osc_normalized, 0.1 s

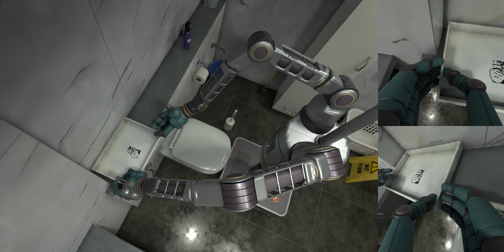R 858 237 943, 56 55 -62, 37 -83 -40, 10, tips 0 -25 231, 37 13 234, 0 13 234, -37 11 234. L 887 622 947, 63 11 -77, 17 -99 0, 2, tips 0 18 231, 37 -4 231, 0 -12 234, -37 -16 235. Camera 515 681 2305, 12 -38 -92, -91 -42 5

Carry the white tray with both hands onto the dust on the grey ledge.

[-0.015, -0.017, 0.047, 0.003, -0.013, 0.011, 1.00, 0.000, 0.000, 0.000, 0.000, 0.000, 0.000, 0.000, 0.000, 0.000, 0.000, 0.000, 0.000, -0.018, -0.012, 0.049, -0.001, -0.021, 0.001, 1.00, 0.000, 0.000, 0.000, 0.000, 0.000, 0.000, 0.000, 0.000, 0.000, 0.000, 0.000, 0.000]
